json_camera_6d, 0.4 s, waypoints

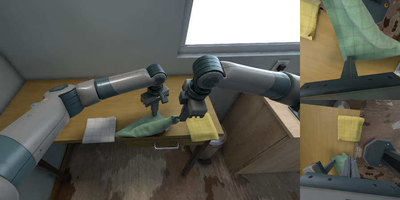R 135 73 604, -7 57 82, 5 82 -57, 2. L 24 72 777, 0 66 75, -84 41 -36, 0. Base. Head -3 49. Camera 1488, 0 -66 -75
{"right": {"position": [0.135, 0.073, 0.604], "rotation": [0.996, 0.000, 0.089, 0.050, 0.822, -0.568], "gripper": 0.002}, "left": {"position": [0.024, 0.072, 0.777], "rotation": [0.549, 0.627, -0.553, -0.836, 0.414, -0.360], "gripper": 0.000}, "base": [0.000, 0.000, 0.000], "head": [-0.050, 0.851]}

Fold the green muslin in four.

{"right": {"position": [0.135, 0.073, 0.604], "rotation": [0.996, 0.000, 0.089, 0.050, 0.822, -0.568], "gripper": 0.005}, "left": {"position": [0.023, 0.062, 0.767], "rotation": [0.548, 0.627, -0.553, -0.836, 0.414, -0.360], "gripper": 0.045}, "base": [0.000, 0.000, 0.000], "head": [-0.051, 0.851]}
